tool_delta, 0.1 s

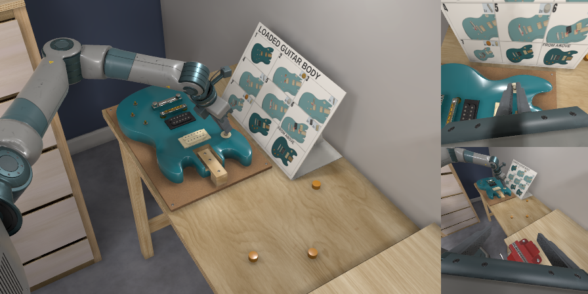R 45 732 373, 11 67 74, 99 3 -17, 128. L 7 1011 1125, 31 90 29, 68 0 -73, 10. Base. Camera 1101, -1 70 72, 100 1 0

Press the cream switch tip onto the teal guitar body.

R500500500 L494499511500500500496 B500500500
